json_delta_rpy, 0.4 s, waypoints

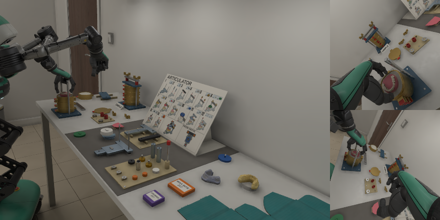R 605 -180 263, -1 1 -100, 20 98 1, 26, tips 17 18 107, 16 76 107, 6 44 74, -10 40 66, -22 39 59. L 425 57 133, -3 9 -100, -94 -34 -1, 55, tips 15 -10 124, 24 -81 125, 6 -81 125, -10 -42 58, -21 -40 53. Base. Camera 650 -1449 513, 22 93 -31, 98 -21 6

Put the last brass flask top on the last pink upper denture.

{"right": {"position": {"x": 0.0, "y": 0.6, "z": 0.4}, "grip": 0.28, "thumb": {"thumb_x": 0.0, "thumb_y": 0.7, "thumb_z": 0.0}, "index": {"index_x": 0.2, "index_y": -0.2, "index_z": 0.0}, "middle": {"middle_x": 0.0, "middle_y": 0.0, "middle_z": 0.1}, "little": {"little_x": 0.4, "little_y": -0.1, "little_z": -0.6}}, "left": {"position": {"x": 0.2, "y": -0.2, "z": 13.5}, "rotation": {"roll": 0.1, "pitch": 0.0, "yaw": 0.0}, "thumb": {"thumb_x": 0.1, "thumb_y": -0.5, "thumb_z": 0.0}, "index": {"index_x": 0.0, "index_y": -0.3, "index_z": 0.0}, "middle": {"middle_x": 0.0, "middle_y": -0.5, "middle_z": 0.0}, "ring": {"ring_x": 0.0, "ring_y": 3.2, "ring_z": 5.6}, "little": {"little_x": -0.4, "little_y": -0.3, "little_z": 5.6}}}
